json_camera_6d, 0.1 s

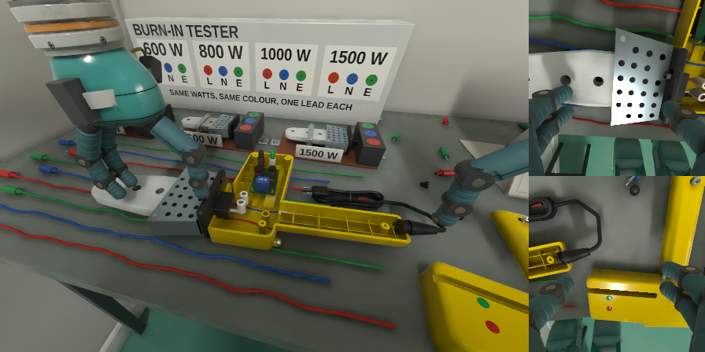R 234 48 190, -1 76 65, 95 21 -24, 90, tips 0 -54 146, 12 53 147, -12 53 147. L -132 12 256, 6 77 64, 99 6 -16, 91, tips 0 55 145, 12 -53 147, -12 -53 147. Base. Head 14 40. Camera 245, 0 -77 -64
{"right": {"position": [0.234, 0.048, 0.190], "rotation": [0.316, -0.619, 0.719, 0.949, 0.211, -0.235], "gripper": 0.090, "thumb": [0.000, -0.054, 0.146], "index": [0.012, 0.053, 0.147], "middle": [-0.012, 0.053, 0.147]}, "left": {"position": [-0.132, 0.012, 0.256], "rotation": [0.156, -0.636, 0.756, 0.986, 0.057, -0.156], "gripper": 0.091, "thumb": [0.000, 0.055, 0.145], "index": [0.012, -0.053, 0.147], "middle": [-0.012, -0.053, 0.147]}, "base": [0.000, 0.000, 0.000], "head": [0.237, 0.697]}

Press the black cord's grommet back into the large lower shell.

{"right": {"position": [0.229, 0.042, 0.197], "rotation": [0.437, -0.587, 0.682, 0.899, 0.289, -0.327], "gripper": 0.090, "thumb": [0.000, -0.054, 0.146], "index": [0.012, 0.053, 0.147], "middle": [-0.012, 0.054, 0.147]}, "left": {"position": [-0.135, 0.028, 0.264], "rotation": [0.156, -0.624, 0.766, 0.988, 0.097, -0.122], "gripper": 0.092, "thumb": [0.000, 0.056, 0.146], "index": [0.012, -0.053, 0.147], "middle": [-0.012, -0.053, 0.147]}, "base": [0.000, 0.000, 0.000], "head": [0.237, 0.697]}
